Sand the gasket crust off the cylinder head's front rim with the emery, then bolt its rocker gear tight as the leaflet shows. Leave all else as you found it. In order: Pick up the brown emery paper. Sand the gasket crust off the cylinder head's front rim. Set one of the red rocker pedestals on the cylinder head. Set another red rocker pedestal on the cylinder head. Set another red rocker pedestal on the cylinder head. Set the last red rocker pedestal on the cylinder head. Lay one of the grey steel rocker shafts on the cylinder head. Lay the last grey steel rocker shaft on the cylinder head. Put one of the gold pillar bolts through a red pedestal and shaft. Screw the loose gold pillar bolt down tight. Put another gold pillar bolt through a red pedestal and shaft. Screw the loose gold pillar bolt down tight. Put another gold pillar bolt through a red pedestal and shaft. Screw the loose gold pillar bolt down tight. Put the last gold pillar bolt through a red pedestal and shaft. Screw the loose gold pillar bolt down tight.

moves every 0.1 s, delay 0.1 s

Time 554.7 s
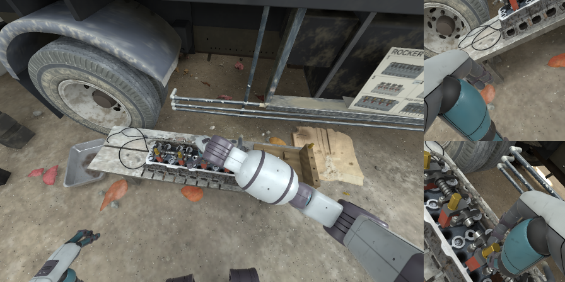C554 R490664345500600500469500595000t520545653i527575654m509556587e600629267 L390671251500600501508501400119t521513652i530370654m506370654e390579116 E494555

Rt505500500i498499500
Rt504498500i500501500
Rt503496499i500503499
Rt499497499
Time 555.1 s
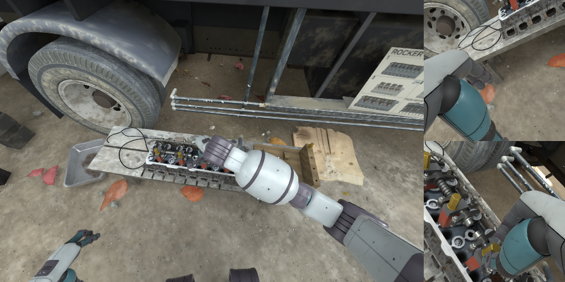C554 R490664345500600500469500595003t525543653i524577655m509556587e600629267 L390671251500600501508501400119t521513652i530370654m506370654e390579116 E494555

Rt492499499i506500499
Rt486503500i512497500
Rt485507500i514493500
Rt490508500i509492500
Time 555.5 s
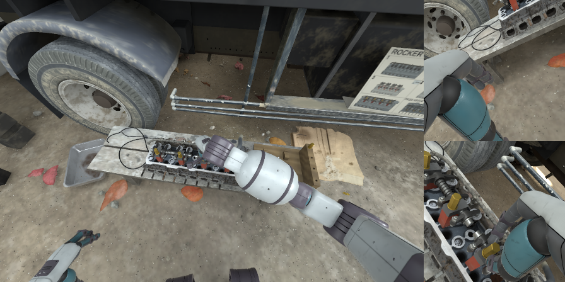C554 R490664345500600500469500595004t516542652i532578654m509556587e600629267 L390671251500600501508501400119t521513652i530370654m506370654e390579116 E494555

Rt499508500i502492499
Rt505509499i496491498
Rt508509499i494490498
Rt508505499i495493498
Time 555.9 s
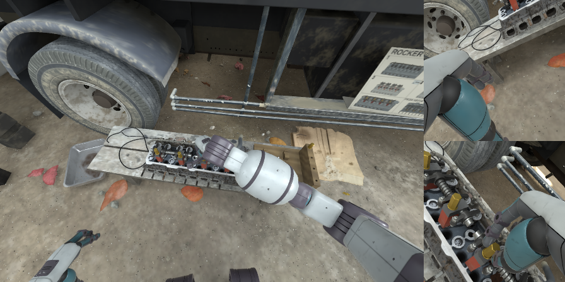C554 R490664345500600500469500595000t511550652i537570654m509556587e600629267 L390671251500600501508501400119t521513652i530370654m506370654e390579116 E494555

Rt509505499
Ri496494497
Rt510505498i495494497
Rt511506498i494493497
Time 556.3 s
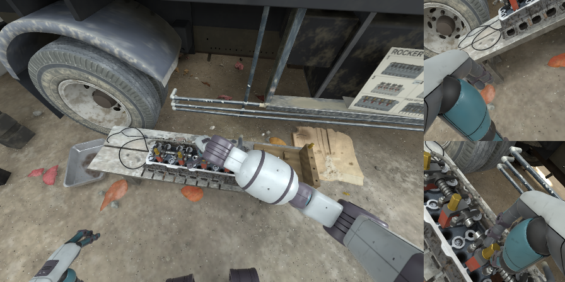C554 R490664345500600500469500595000t513548653i534572654m509556587e600629267 L390671251500600501508501400119t521513652i530370654m506370654e390579116 E494555

Rt511507497i494492497
Rt511508497i495491497
Rt510509497i496490497
Rt509510497
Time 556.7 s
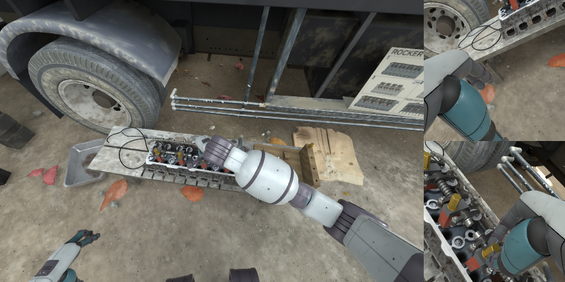C554 R490664345500600500469500595001t520545653i526575655m509556587e600629267 L390671251500600501508501400119t521513652i530370654m506370654e390579116 E494555

Rt505500499i499500499
Rt503497499i499503499
Rt501496499
Rt496497500i504501500
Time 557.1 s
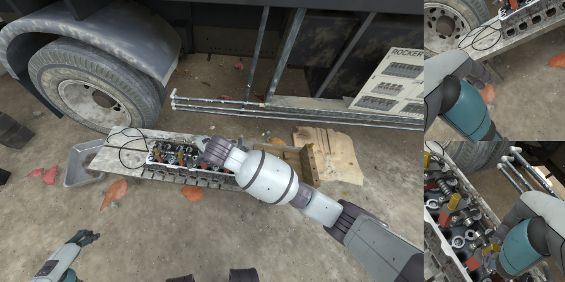C554 R490664345500600500469500595004t526543652i524578654m509556587e600629267 L390671251500600501508501400119t521513652i530370654m506370654e390579116 E494555

Rt489501500i510498500
Rt485505500i514495500
Rt487508500i512493499
Rt495508500i505492499
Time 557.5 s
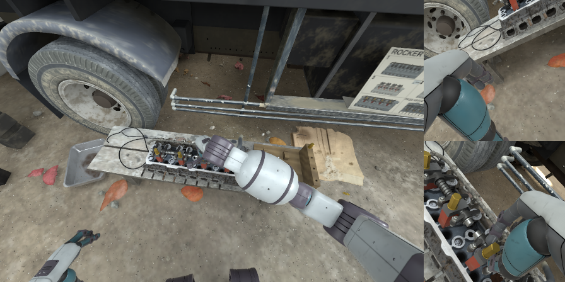C554 R490664345500600500469500595002t513543652i535576654m509556587e600629267 L390671251500600501508501400119t521513652i530370654m506370654e390579116 E494555

Rt503509499i498491498
Rt507510499i494490498
Rt509506499i495493498
hold
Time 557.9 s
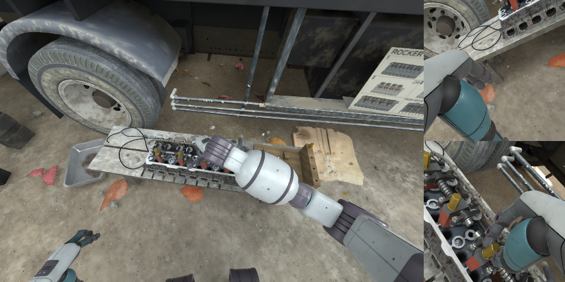C554 R490664345500600500469500595000t512550652i536570654m509556587e600629267 L390671251500600501508501400119t521513652i530370654m506370654e390579116 E494555

Rt509505499i496494498
Rt509505498i495494497
Rt510505498i494494497
Rt511506497i494493496
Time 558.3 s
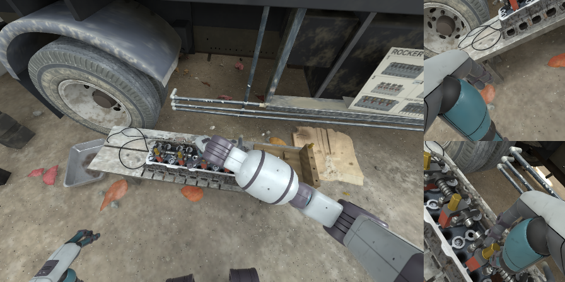C554 R490664345500600500469500595000t514548653i533573655m509556587e600629267 L390671251500600501508501400119t521513652i530370654m506370654e390579116 E494555

Rt511508497i494492497
Rt511509497i495491497
hold
Rt505500499i498499499
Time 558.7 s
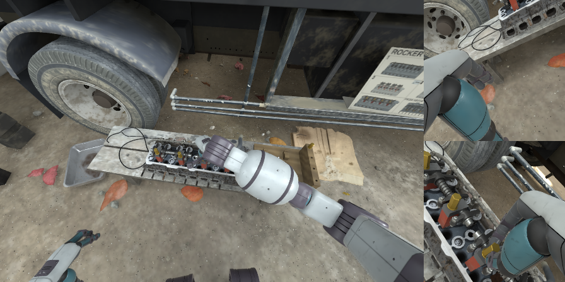C554 R490664345500600500469500595001t522545653i525576655m509556587e600629267 L390671251500600501508501400119t521513652i530370654m506370654e390579116 E494555

Rt503497499i499501499
Rt502496499i499503499
R500500500t499497500i502502500
Rt492499500i508500500
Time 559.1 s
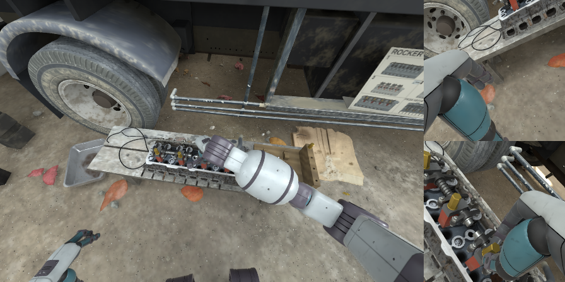C554 R490664345500600500469500595005t526541652i523578654m509556587e600629267 L390671251500600501508501400119t521513652i530370654m506370654e390579116 E494555

Rt486504500i513496500
Rt485508500i513493500
Rt491508500i507492500
Rt500509500i501491499
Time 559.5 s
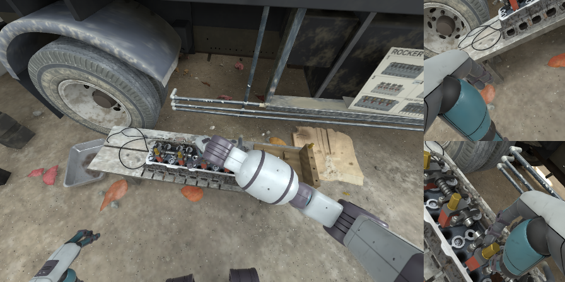C554 R490664345500600500469500595000t511545652i537574654m509556587e600629267 L390671251500600501508501400119t521513652i530370654m506370654e390579116 E494555

Rt507509499i496490498
Rt508509498i494490497
Rt508505499i495493498
Rt508505499i495494497
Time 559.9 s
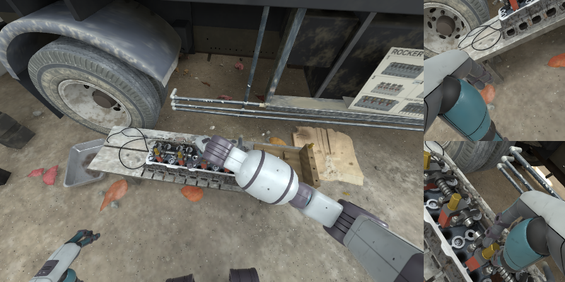C554 R490664345500600500469500595000t512550652i536570654m509556587e600629267 L390671251500600501508501400119t521513652i530370654m506370654e390579116 E494555

Rt510505499
Rt510505498i495494497
Rt511506498i494493497
Rt512507497i494492496
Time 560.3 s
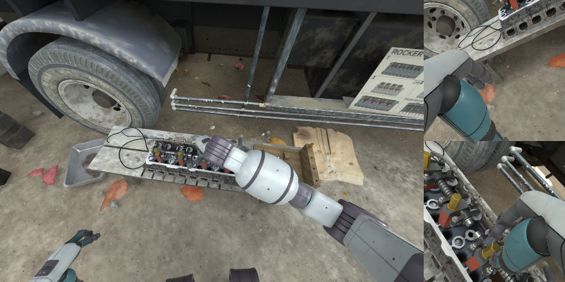C554 R490664345500600500469500595000t515547653i532573655m509556587e600629267 L390671251500600501508501400119t521513652i530370654m506370654e390579116 E494555

Rt511508497i494491496
Rt510509497
Ri499489497
Rt504499499i499500500
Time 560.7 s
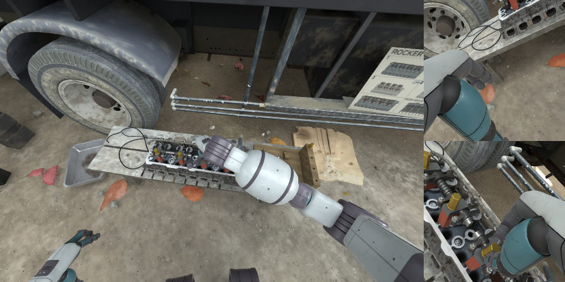C554 R490664345500600500469500595001t523544653i524576654m509556587e600629267 L390671251500600501508501400119t521513652i530370654m506370654e390579116 E494555

Rt503496499i500503500
Rt501496499
Rt494498500i505501499
Rt488502500i511498499
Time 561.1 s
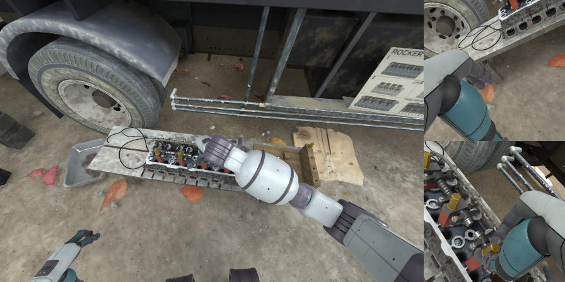C554 R490664345500600500469500595006t526541652i524578654m509556587e600629267 L390671251500600501508501400119t521513652i530370654m506370654e390579116 E494555

Rt485506500i514494500
Rt489508500i510493500
Rt496509500i503492500
Rt504510499i497491498
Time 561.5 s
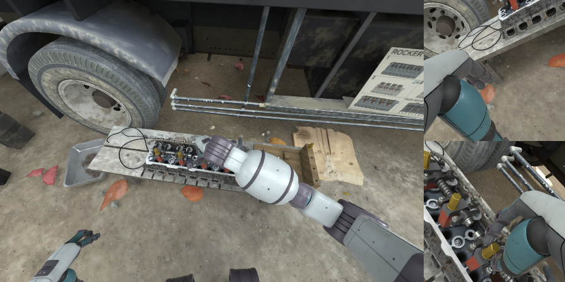C554 R490664345500600500469500595000t510546652i538573654m509556587e600629267 L390671251500600501508501400119t521513652i530370654m506370654e390579116 E494555

Rt508510498i495490497
Rt508505499i495493498
Rt508504499
Rt509504499i495494498
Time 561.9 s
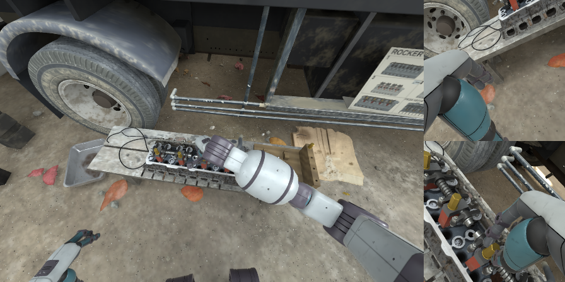C554 R490664345500600500469500595000t512550652i536571654m509556587e600629267 L390671251500600501508501400119t521513652i530370654m506370654e390579116 E494555

Rt510505498i495493497
Rt510506498i494493497
Rt511507497i494492496
Rt511508497i494491496
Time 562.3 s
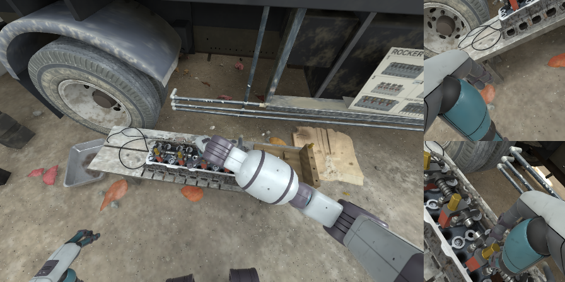C554 R490664345500600500469500595000t516546653i530574655m509556587e600629267 L390671251500600501508501400119t521513652i530370654m506370654e390579116 E494555

Rt511509497
Rt509510497
Rt505500499i499499499
Rt503497499i499502499
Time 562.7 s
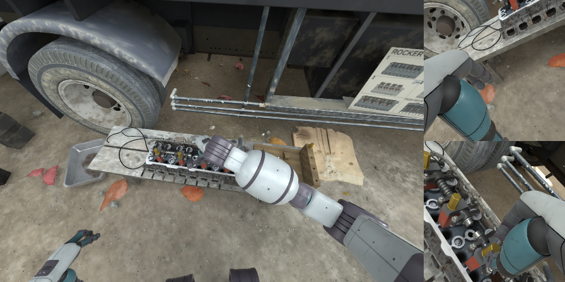C554 R490664345500600500469500595001t524544653i524576654m509556587e600629267 L390671251500600501508501400119t521513652i530370654m506370654e390579116 E494555

Rt502496499i500503499
Rt497497500i503502500
R500500500t490500500i509500500
Rt485505500i513495500
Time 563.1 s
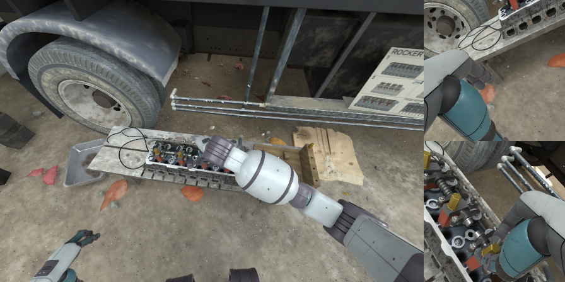C554 R490664345500600500469500595006t524540652i525579654m509556587e600629267 L390671251500600501508501400119t521513652i530370654m506370654e390579116 E494555

Rt486508500i512493500
Rt493508500i506492500
Rt501509500i499491499
Rt507510499i495490498
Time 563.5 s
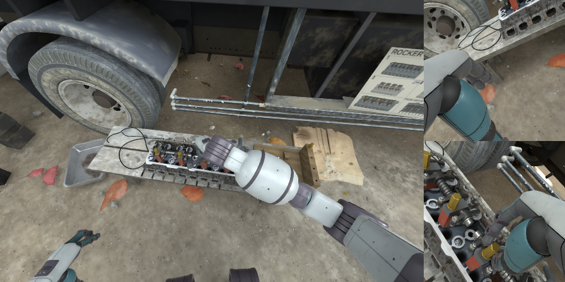C554 R490664345500600500469500595000t509548652i538572654m509556587e600629267 L390671251500600501508501400119t521513652i530370654m506370654e390579116 E494555

Rt509506499
Ri496493498
Rt509504499i496494497
Rt509505499i495494497
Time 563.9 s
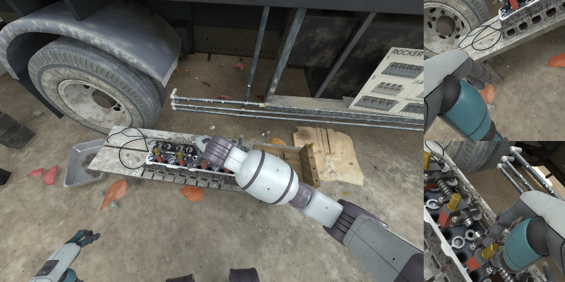C554 R490664345500600500469500595000t512550652i536570655m509556587e600629267 L390671251500600501508501400119t521513652i530370654m506370654e390579116 E494555

Rt510505498i494494497
Rt511506497i494493496
Rt511507497i494492497
Rt511508497i495491497
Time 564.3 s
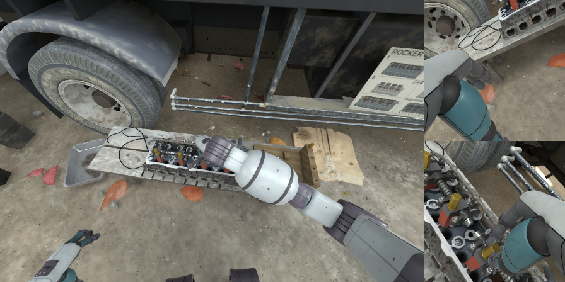C554 R490664345500600500469500595000t517546653i529575654m509556587e600629267 L390671251500600501508501400119t521513652i530370654m506370654e390579116 E494555

Rt510510497i497490497
Rt506500499i498499499
Rt504498499i499501499
Rt502496499i499503499
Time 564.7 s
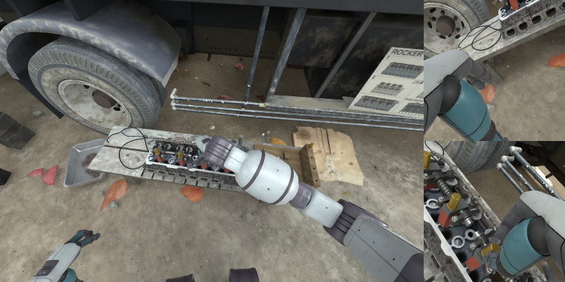C554 R490664345500600500469500595002t525544653i524576655m509556587e600629267 L390671251500600501508501400119t521513652i530370654m506370654e390579116 E494555

Rt499497500i501502500
Rt492499500i506501500
Rt487503500i512497500
Rt485507500i513493500
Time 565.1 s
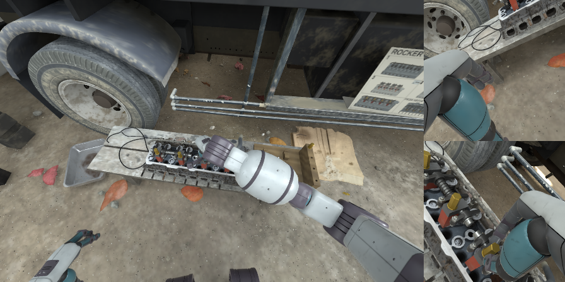C554 R490664345500600500469500595006t521541652i527579654m509556587e600629267 L390671251500600501508501400119t521513652i530370654m506370654e390579116 E494555

Rt490508500i509492500
Rt498509500i502492499
Rt505510499i496491498
Rt508510498i494490497
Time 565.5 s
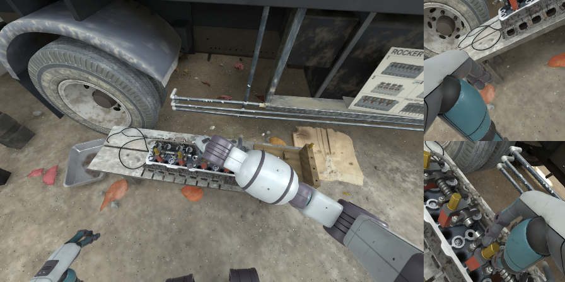C554 R490664345500600500469500595000t510550652i538571654m509556587e600629267 L390671251500600501508501400119t521513652i530370654m506370654e390579116 E494555

Rt508505499i495493498
Rt509504499
Rt510504499i496494497
Rt510505498i495493497
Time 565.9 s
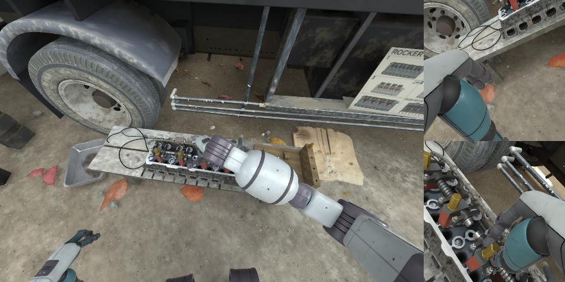C554 R490664345500600500469500595000t513549653i535571655m509556587e600629267 L390671251500600501508501400119t521513652i530370654m506370654e390579116 E494555

Rt511506498i495493497
Rt511507497i494492496
Rt511508497i495491496
Rt511509497i496490497
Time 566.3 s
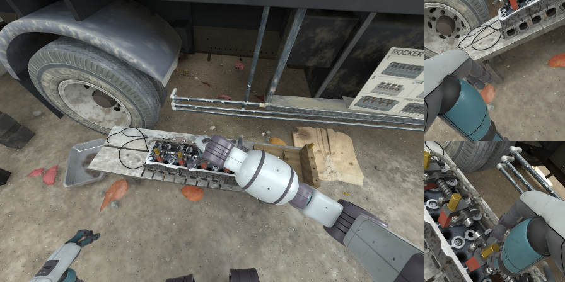C554 R490664345500600500469500595000t518545653i528575655m509556587e600629267 L390671251500600501508501400119t521513652i530370654m506370654e390579116 E494555

hold
Rt504500499i498500499
Rt503497499i499503499
Rt501496499
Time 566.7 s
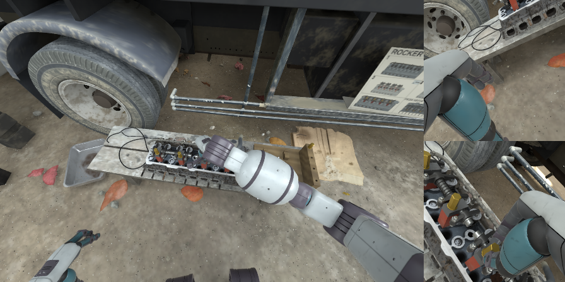C554 R490664345500600500469500595002t525543653i524576654m509556587e600629267 L390671251500600501508501400119t521513652i530370654m506370654e390579116 E494555

Rt496497500i504502500
Rt489501500i510499500
Rt484506500i513495500
Rt487508500i512493500
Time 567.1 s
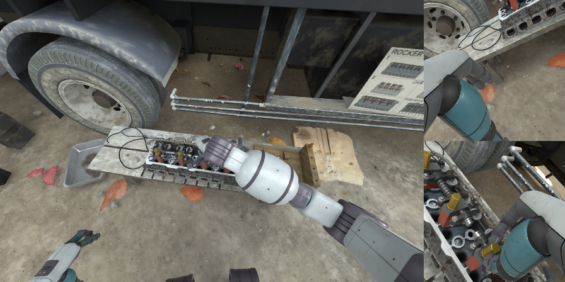C554 R490664345500600500469500595006t519541652i530578654m509556587e600629267 L390671251500600501508501400119t521513652i530370654m506370654e390579116 E494555

Rt495508499i505492499
Rt503509499i498491498
Rt508510499i495490498
Rt509506500i495493498
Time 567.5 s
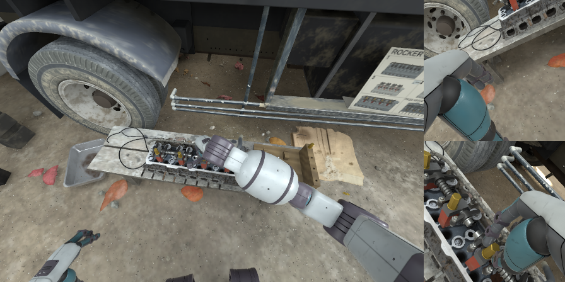C554 R490664345500600500469500595000t511550652i537570654m509556587e600629267 L390671251500600501508501400119t521513652i530370654m506370654e390579116 E494555

hold
R500501500t509505499i496494498
Rt509505498i495493497
Rt510505498i494493497
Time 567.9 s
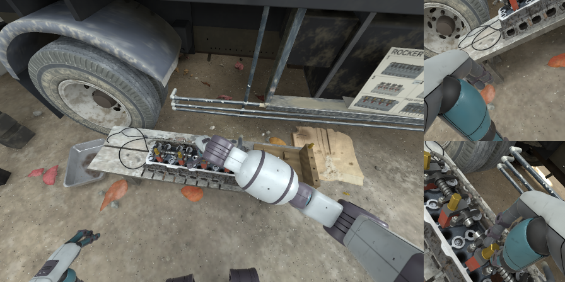C554 R490664345500600500469500595000t513549653i535571655m509556587e600629267 L390671251500600501508501400119t521513652i530370654m506370654e390579116 E494555

Rt511506497i493493496
Rt512507497i494492496
Rt511509497i495491497
Rt510510497
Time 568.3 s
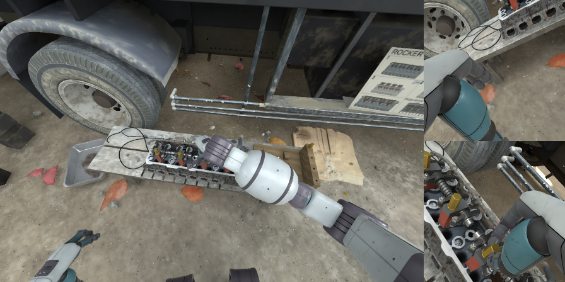C554 R490664345500600500469500595000t519545653i527575654m509556587e600629267 L390671251500600501508501400119t521513652i530370654m506370654e390579116 E494555

Rt505501500i498499500
Rt504498499i499502499
Rt503496499i500503499
Rt499497499i502502499
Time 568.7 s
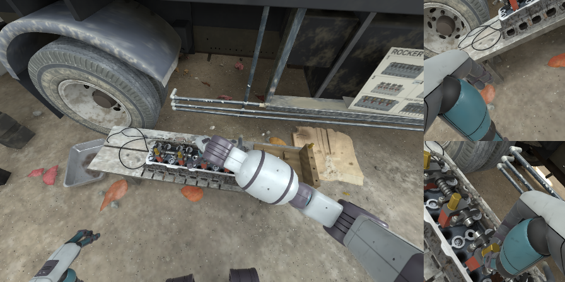C554 R490665345500600500469500595003t525543653i524577654m509556587e600629267 L390671251500600501508501400119t521513652i530370654m506370654e390579116 E494555

R500500500t491499500i507500500
Rt485504500i512496500
Rt485507500i513493500
Rt492508500i508492500
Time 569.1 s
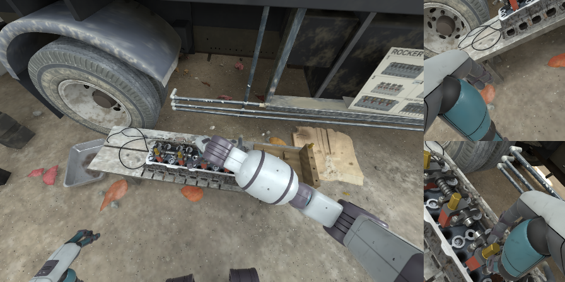C554 R490665345500600500469500595004t515542652i533577654m509556587e600629267 L390671251500600501508501400119t521513652i530370654m506370654e390579116 E494555

Rt500509500i501492499
Rt507510499i496491498
Rt508509498i494490497
Rt508505499i495493498
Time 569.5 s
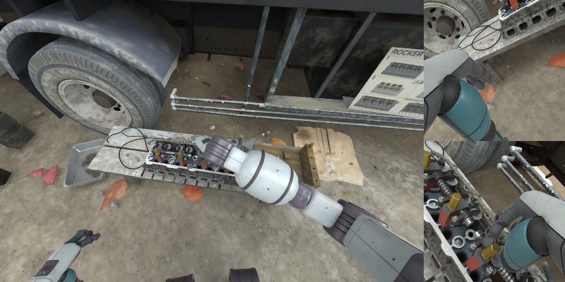C554 R490665345500600500469500595000t512551653i537570654m509556587e600629267 L390671251500600501508501400119t521513652i530370654m506370654e390579116 E494555

Rt509504499
Ri496494497
Rt510505498i495493497
Rt511506497i494493496
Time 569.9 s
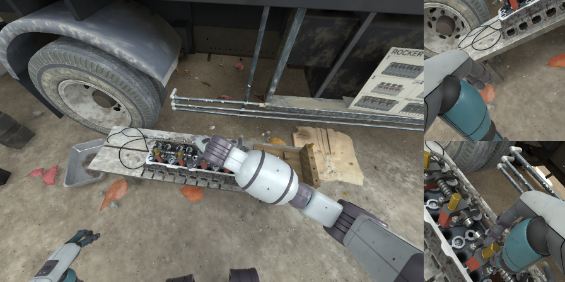C554 R490665345500600500469500595000t514548653i534572655m509556587e600629267 L390671251500600501508501400119t521513652i530370654m506370654e390579116 E494555

Rt511507497i494492497
Rt511508497i495491497
Rt510510497
hold
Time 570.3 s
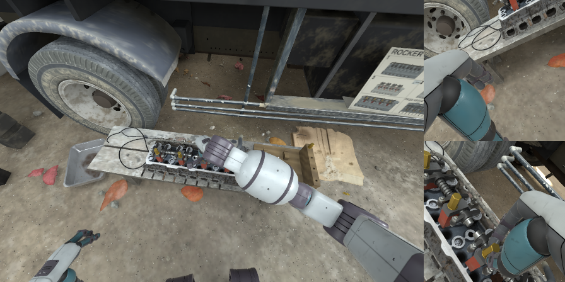C554 R490665345500600500469500595001t521544653i526575655m509556587e600629266 L390671251500600501508501400119t521513652i530370654m506370654e390579116 E494555

Rt504499499i498500499
Rt503496499i499503499
Rt501496499
Rt494498500i505501500
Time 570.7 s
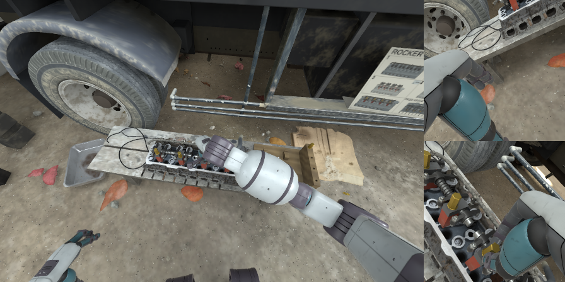C554 R490665345500600500469500595004t526542652i524578654m509556587e600629266 L390671251500600501508501400119t521513652i530370654m506370654e390579116 E494555

Rt488502500i511498500
Rt485506500i514494500
Rt489508500i510492499
Rt496509500i503492499
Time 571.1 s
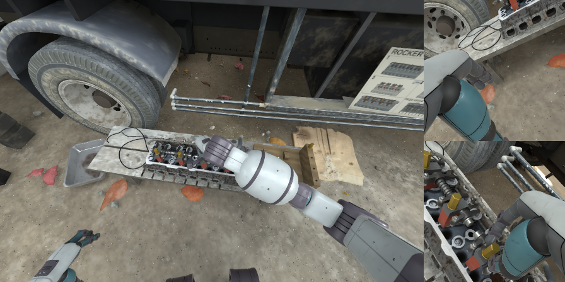C554 R490665345500600500469500595001t513544652i536575654m509556587e600629267 L390671251500600501508501400119t521513652i530370654m506370654e390579116 E494555

Rt504509499i497491498
Rt508510499i495490498
Rt508505499i495493498
Rt508505499
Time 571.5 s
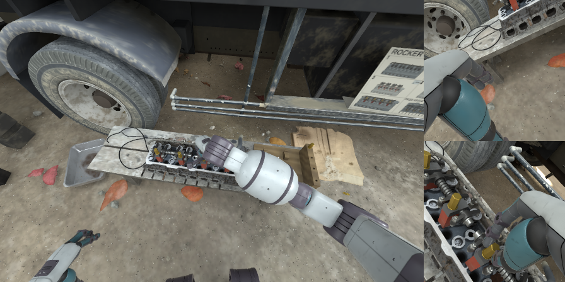C554 R490665345500600500469500595000t512550652i537570654m509556587e600629267 L390671251500600501508501400119t521513652i530370654m506370654e390579116 E494555

Rt509505498i495494497
Rt510505498i495494497
Rt511506498i495493497
Rt511507498i494492497
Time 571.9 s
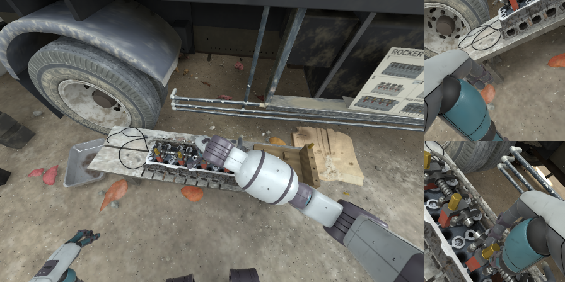C554 R490665345500600500469500595000t514547652i532573654m509556587e600629267 L390671251500600501508501400119t521513652i530370654m506370654e390579116 E494555

Rt511508497i494492497
Rt511509497
hold
Rt505500499i499499499
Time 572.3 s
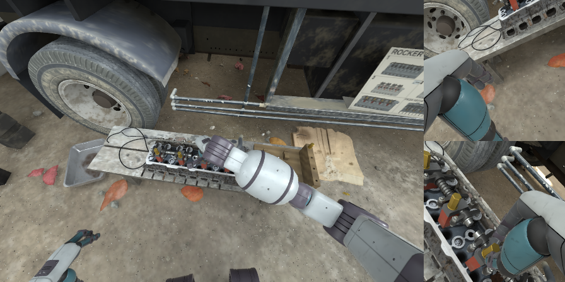C554 R490665345500600500469500595001t522544653i525575655m509556587e600629267 L390671251500600501508501400119t521513652i530370654m506370654e390579116 E494555

Rt503497499i499502499
Rt502496499i499503499
Rt497497500i502502500
Rt490500500i508499500
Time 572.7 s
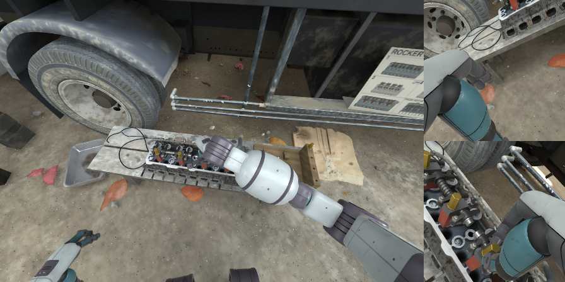C554 R490665345500600500469500595005t526541652i524578654m509556587e600629266 L390671251500600501508501400119t521513652i530370654m506370654e390579116 E494555

Rt485505500i513495500
Rt486508500i513493500
Rt493508500i506492500
Rt501509499i499491498
